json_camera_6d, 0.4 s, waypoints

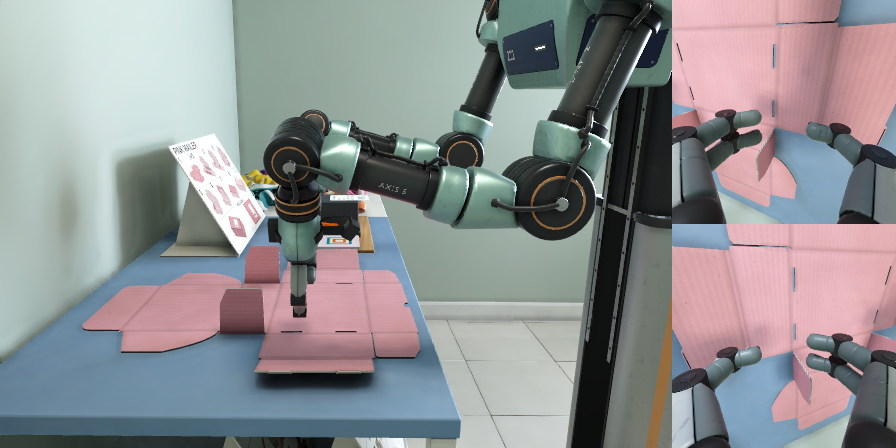R -51 30 1062, -1 100 -9, 0 -9 -100, 44, tips 0 -31 129, 12 30 131, -12 30 131. L -50 107 754, 0 84 55, 0 55 -84, 43, tips 0 31 130, 12 -30 131, -12 -30 130. Base. Camera 373, 0 -97 -24
{"right": {"position": [-0.051, 0.030, 1.062], "rotation": [1.000, 0.007, -0.001, 0.000, -0.093, -0.996], "gripper": 0.044, "thumb": [0.000, -0.031, 0.129], "index": [0.012, 0.030, 0.131], "middle": [-0.012, 0.030, 0.131]}, "left": {"position": [-0.050, 0.107, 0.754], "rotation": [1.000, 0.001, -0.001, -0.001, 0.548, -0.837], "gripper": 0.043, "thumb": [0.000, 0.031, 0.130], "index": [0.012, -0.030, 0.131], "middle": [-0.012, -0.030, 0.130]}, "base": [0.000, 0.000, 0.000]}

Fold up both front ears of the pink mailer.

{"right": {"position": [0.078, 0.062, 1.093], "rotation": [1.000, -0.001, 0.001, 0.001, 0.028, -1.000], "gripper": 0.044, "thumb": [0.000, -0.031, 0.129], "index": [0.012, 0.030, 0.131], "middle": [-0.012, 0.030, 0.131]}, "left": {"position": [0.077, 0.150, 0.742], "rotation": [1.000, 0.000, -0.006, -0.006, 0.445, -0.895], "gripper": 0.043, "thumb": [0.000, 0.031, 0.130], "index": [0.012, -0.030, 0.131], "middle": [-0.012, -0.029, 0.131]}, "base": [0.000, 0.000, 0.000]}
